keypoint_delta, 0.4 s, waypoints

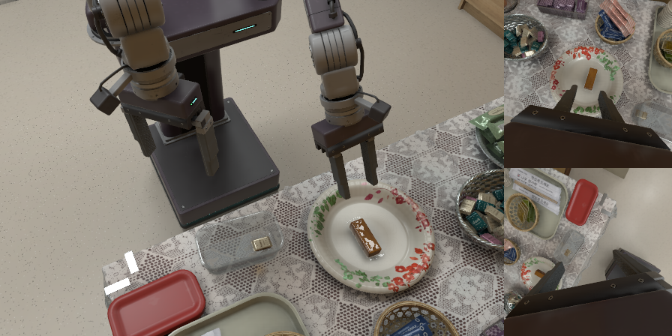R -120 557 420, 9 99 -10, -90 12 41, 110. L 194 671 440, 27 89 -37, -89 9 -45, 49. Camera 796, 0 81 58, 100 0 0

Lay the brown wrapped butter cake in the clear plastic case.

R549574482465487438538506529 L516562464521483475512482472
